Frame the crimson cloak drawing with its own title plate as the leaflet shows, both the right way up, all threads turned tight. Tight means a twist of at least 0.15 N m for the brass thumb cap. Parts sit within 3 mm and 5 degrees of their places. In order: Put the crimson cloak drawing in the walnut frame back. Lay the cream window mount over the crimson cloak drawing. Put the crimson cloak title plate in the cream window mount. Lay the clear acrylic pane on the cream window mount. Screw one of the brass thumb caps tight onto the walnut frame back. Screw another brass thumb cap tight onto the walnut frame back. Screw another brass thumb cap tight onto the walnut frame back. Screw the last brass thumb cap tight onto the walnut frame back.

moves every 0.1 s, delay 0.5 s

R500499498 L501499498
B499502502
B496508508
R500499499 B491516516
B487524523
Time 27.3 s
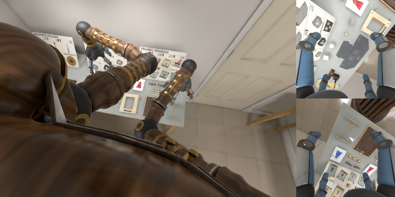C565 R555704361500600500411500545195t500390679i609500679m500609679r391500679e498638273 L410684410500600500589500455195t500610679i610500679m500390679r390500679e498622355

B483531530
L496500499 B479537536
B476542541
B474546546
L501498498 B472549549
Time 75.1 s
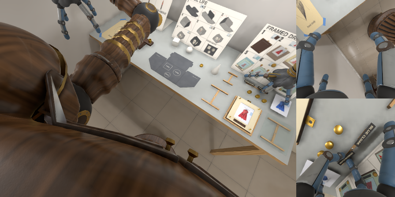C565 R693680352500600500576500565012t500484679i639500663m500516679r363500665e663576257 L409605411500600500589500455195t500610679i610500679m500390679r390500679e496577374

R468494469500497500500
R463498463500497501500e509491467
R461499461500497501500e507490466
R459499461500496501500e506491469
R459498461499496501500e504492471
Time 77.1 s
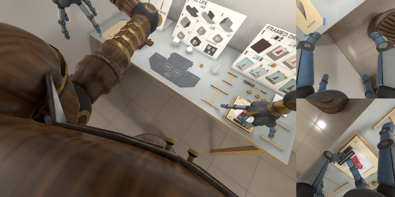C565 R636673296500600501563499577012t500485679i637500666m500516680r363500665e670560207 L409605411500600500589500455195t500610679i610500679m500390679r390500679e496577374

hold
R499500500500499500500
R499501500
R499502499
hold
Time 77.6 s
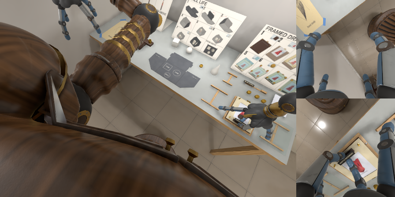C565 R635676296500600500563500577012t500485679i637500666m500516680r363500665e670561208 L409606411500600500589500455195t500610679i610500679m500390679r390500679e496578374

hold
hold
R500500500
hold
hold
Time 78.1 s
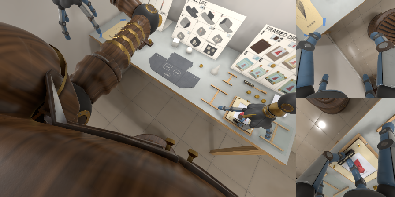C565 R635677296500600500563500578012t500485679i637500666m500516680r363500665e670562208 L409606411500600500589500455195t500610679i610500679m500390679r390500679e496578374

hold
hold
hold
hold
R500500500
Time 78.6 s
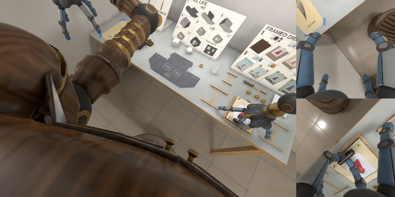C565 R635677296500600500563500578012t500484679i637500666m500516680r363500665e670562208 L409606411500600500589500455195t500610679i610500679m500390679r390500679e496578374

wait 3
Rt500502500i502500498m500498499
Rt500501500i501500500m500499500
Rt500499500m500501500
Rt500498500m500502500
Rt500497499i500500501
Rt500497499i501500500m500504500
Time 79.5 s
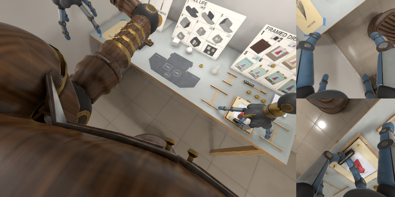C565 R636677296500600500563500578012t500484680i636500666m501516679r363500665e670562208 L409606411500600500589500455195t500610679i610500679m500390679r390500679e496578374

Rm500504500
Rt500499500m500505500
Rm500504501
Ri502500498m500502500r498500499
Rt500501500i505500496m500499500r495500496
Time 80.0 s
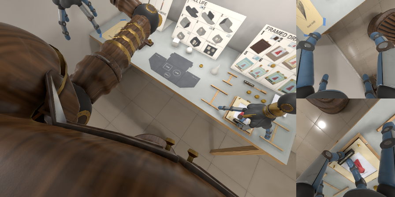C565 R636677296500600500563500578018t500480679i637500666m501518679r363500665e670562208 L409606411500600500589500455195t500610679i610500679m500390679r390500679e496578374

Ri507500494r494500495
Ri506500495r494500495
R499496499t500494500i503500497m499505500
R499491499t500488500i504500496m499511500r497500498
R503488498t500484500m500516500
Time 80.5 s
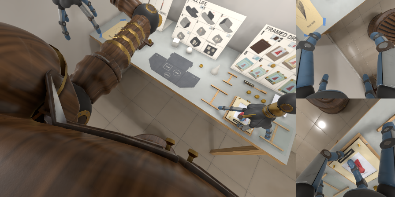C565 R636677296500600500563500578022t500480679i639500664m501521679r361500663e670562208 L409606411500600500589500455195t500610679i610500679m500390679r390500679e496578374

R510490496t500483500i505500496m500518500
R516493495t500483500m500519500
R520496494t500482500m500519500
R522498493t500482500i501500499m500519500e499494491
R521499492t500483500m500519500e499494491
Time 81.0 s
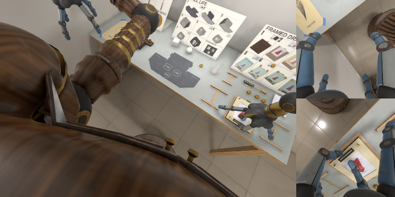C565 R637674295500600500563500578046t500466679i642500661m500532679r354500657e670560207 L409606411500600500589500455195t500610679i610500679m500390679r390500679e496578374

R521499493t500483500m500518500
R520500493t500483500m500518500
R521499493t500482500m500518500
R521499493t500483500m500519500
R521499493t500483500m500519500
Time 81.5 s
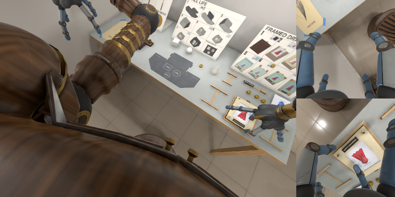C565 R647674293500600500563500578097t500441679i646500657m500558679r354500658e669558201 L409607411500600500589500455195t500610679i610500679m500390679r390500679e496578374

R520499493t500483500m500518500e499498497
R521499493t500483499m500518499e499497497
R521499493t500484500m500518500e499499496
R521498493t500491500e499500495
R520498493t500494500e499501496
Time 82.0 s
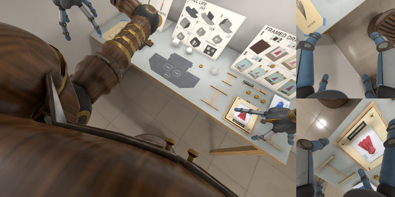C565 R659674289500600500563500578154t500413679i646500657m500586679r354500658e668557195 L409607411500600500589500455195t500610679i610500679m500390679r390500679e496578374

R521499493e500500499
R521499493m500499500
R520499493
R519500493
R516499495
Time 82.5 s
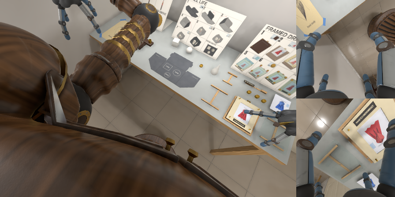C565 R671672286500600500563500578195t500392679i646500657m500610679r354500658e667555192 L409605411500600500589500455195t500610679i610500679m500390679r390500679e496577374

R510500496
R504500498
R500500499
hold
hold
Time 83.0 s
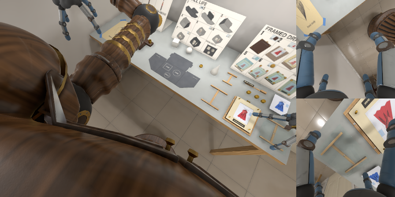C565 R683673282500600500563500578195t500390679i646500657m500609679r354500658e667557189 L409606411500600500589500455195t500610679i610500679m500390679r390500679e496578374

hold
R499503500
R500509499
R500513499
R500514500e502509507
R499511500e502506507
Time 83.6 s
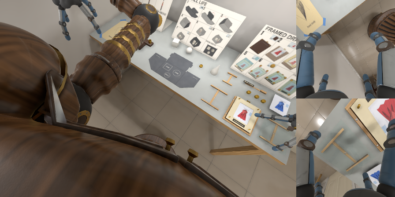C565 R684674282500600500563500578195t500390679i646500657m500609679r354500658e667557189 L409606411500600500589500455195t500610679i610500679m500390679r390500679e496578374

R498506500
R498502499
hold
hold
hold
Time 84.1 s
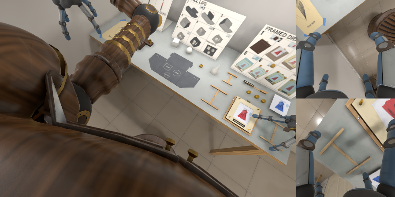C565 R684680282500600500563500578195t500390679i646500657m500609679r354500658e667560191 L409606411500600500589500455195t500610679i610500679m500390679r390500679e496578374

Rt500506500m500495500
Rt500511500m500489500
Rt500511500m500489500
Rt500507500m500502500
Rt500500501i498500502m500497502r501500501
Rt500498501i495500504m500494502r504500503
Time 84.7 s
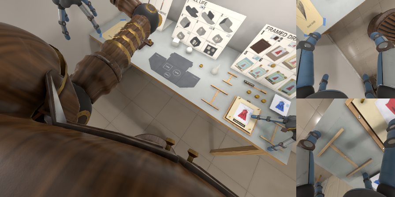C565 R684681282500600500563500578195t500392679i646500657m500608679r354500658e667561191 L409606411500600500589500455195t500610679i610500679m500390679r390500679e496578374

Rt500499501i494500505m500490502r505500505
Ri494500505m500494501r505500504
Rt500504501i493500505r507500505
Rt500505501m500497501r506500505
Ri495500503r506500504
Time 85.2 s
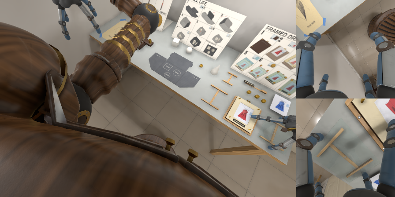C565 R684681282500600500563500578188t500397679i644500659m500604679r356500659e667561191 L409606411500600500589500455195t500610679i610500679m500390679r390500679e496578374

R499495500t500504501i496500503r505500503
R499490500r502500501
R497485500m500495501r501500501
R494482503
R487483510
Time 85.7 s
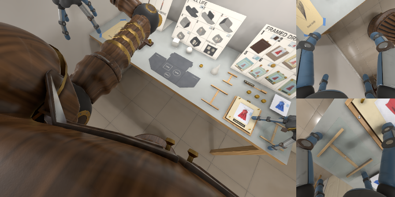C565 R684681282500600500563500578187t500397679i634500666m500603679r366500667e667561191 L409606411500600500589500455195t500610679i610500679m500390679r390500679e496578374

R476489519e504494517
R467495525e506498526
R461498530e506502529
R459499532e506503533
R459498531e505507535
